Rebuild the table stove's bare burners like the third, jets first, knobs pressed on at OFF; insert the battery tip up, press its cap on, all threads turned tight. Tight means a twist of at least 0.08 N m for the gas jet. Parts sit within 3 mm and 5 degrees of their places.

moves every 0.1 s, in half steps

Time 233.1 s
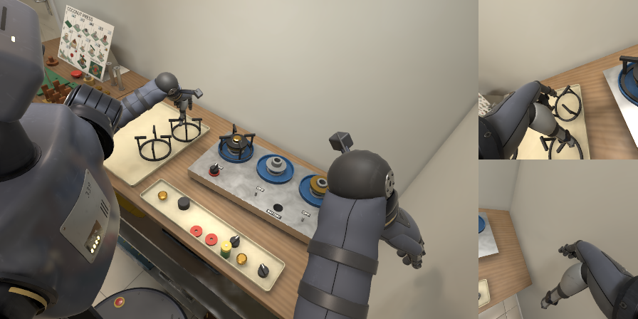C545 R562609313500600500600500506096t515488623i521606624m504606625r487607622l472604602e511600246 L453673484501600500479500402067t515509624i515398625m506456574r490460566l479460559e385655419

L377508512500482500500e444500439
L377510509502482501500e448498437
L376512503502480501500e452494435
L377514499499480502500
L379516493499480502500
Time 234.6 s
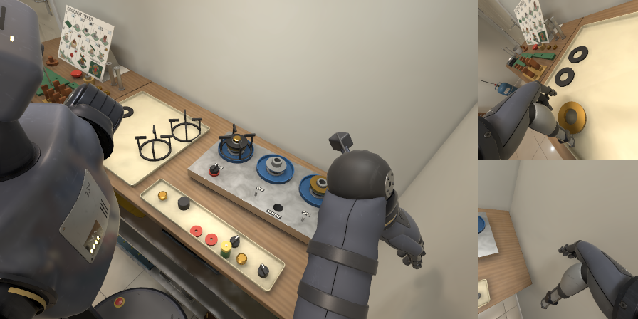C545 R562609312500600500600500506096t515488623i521606624m504606625r487607622l472604602e511600246 L363699475500600500541500409067t515509624i515398625m506456574r490460566l479460559e367656372

L492548497
L500524500
L500506500
hold
hold
L506514502500498500500e491492505
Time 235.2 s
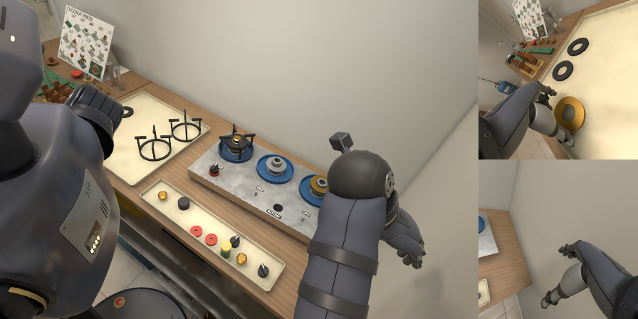C545 R562609312500600500600500506096t515488623i521606624m504606625r487607622l472604602e511600246 L362706475500600500542500409067t515509624i515398625m506456574r490460566l479460559e369658372

L509528505e485486509
L506532505e484486508
L503528500e485486506
L500516497e490490503
L500504500e498496503
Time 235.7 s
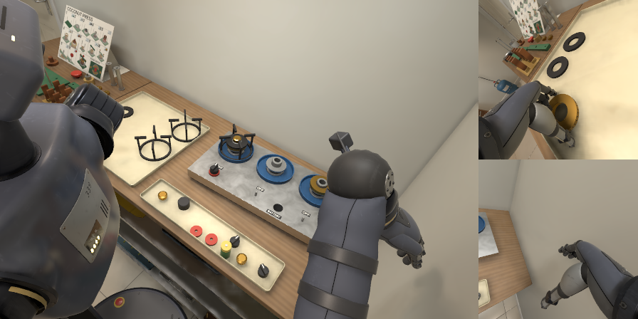C545 R562609313500600500600500506096t515488623i521606624m504606625r487607622l472604602e511600246 L363713475500600500542500409067t515509624i515398625m506456574r490460566l479460559e365654373

Le500500503
L500500500
L500500500498500499500t500495500i500504500
Lt500494500i500504500
Li500503500
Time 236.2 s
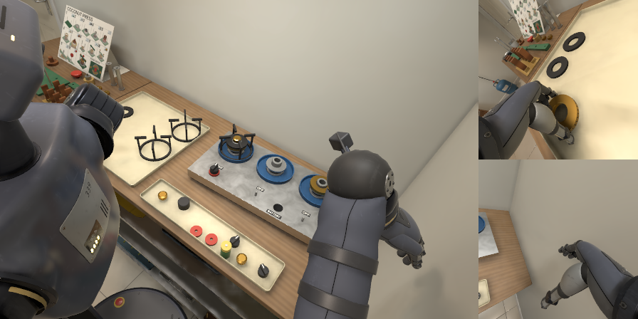C545 R562609313500600500600500506096t515488623i521606624m504606625r487607622l472604602e511600246 L363713476500600500542500409060t515504625i515404626m506456574r490460566l479460559e365654374

Li500495499
Lt500499500
Lt500493501i500503500m500500499r500500499
Lt500485502i500513502m500500497r500500497l500500498
Lt501480501i501518502
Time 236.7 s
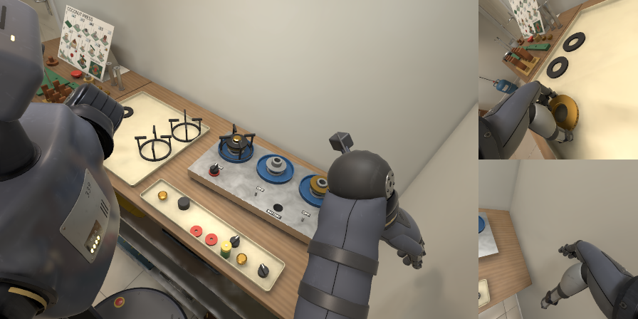C545 R562609312500600500600500506096t515488623i521606624m504606625r487607622l472604602e511600246 L363713476500600500542500409055t515501625i515406627m506456572r490460564l479460558e365654373

Lm500500497r500500497l501500497
Lt501480501m500500497r500500497
Li500512501m500500497l500500498
Lt500480501m500500497r500500497l500500498
hold
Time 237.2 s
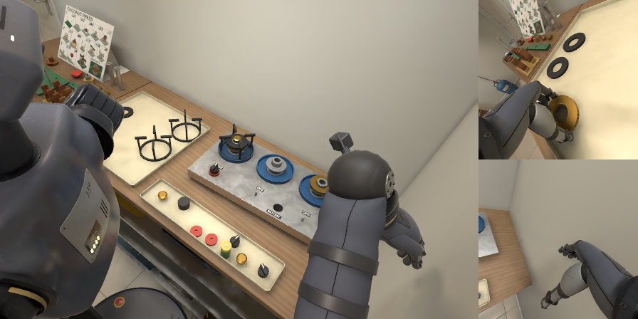C545 R562609312500600500600500506096t515488623i521606624m504606625r487607622l472604602e511600246 L363713475500600500542500409055t515501625i515407627m506456568r491460560l479460555e365654373

L500498500m500500497r500500497l500499498
L502478501e478476503
L506450502500502500500m500500497r499499498l500499498e455450509
L524422508500510500500e461454511
L546406515500520500500e486484515
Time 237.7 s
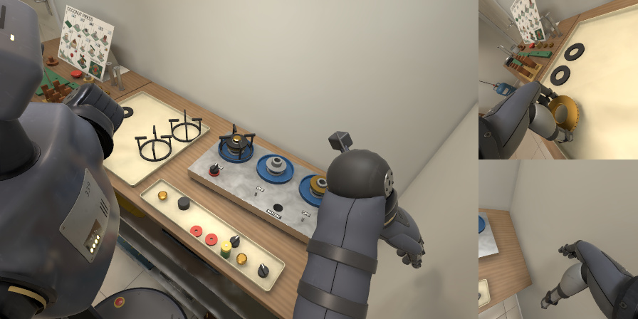C545 R562609313500600500600500506096t515488623i521606624m504606625r487607622l472604602e511600246 L365703476500600500540500408055t515501625i515407627m506456564r490459557l479459552e359647375

L570410521500528500500m500499499r500499499l500499499e502502524
L587424524500530500500e513516535
L600440527500530500500e515516547
L607452525500530500500r500498499
L611460520500528500500
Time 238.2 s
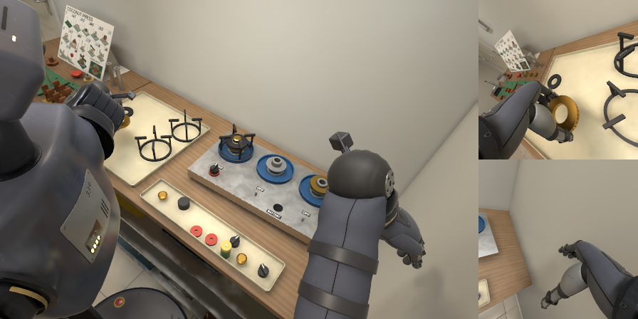C545 R562609313500600500600500506096t515488623i521606624m504606625r487607622l472604602e511601246 L393683483500600500510500401055t515501625i515407627m506455563r490457556l478458551e361649385

L612466515498526499500
L614472512498524499500
L617476509501524498500
L618478505501524498500
L618480500500522500500
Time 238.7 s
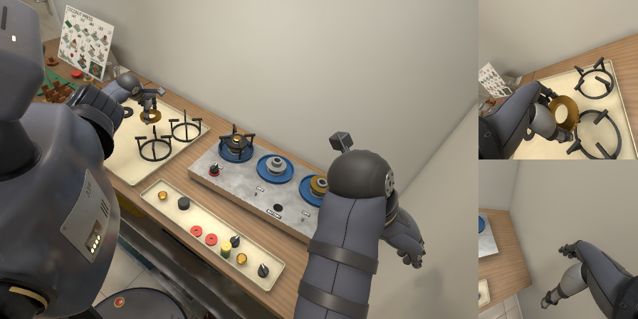C545 R562609313500600500600500506096t515488623i521606624m504606625r487607622l472604602e511600246 L425676485500600500487500401055t515501625i515407627m506455563r490457556l478458551e367650403

L616482496500522500500
L617484492500522500500e543498566
L618484488500520500500e546496565
L618486485500520497500e552498563
L616488481500522497500e556498558
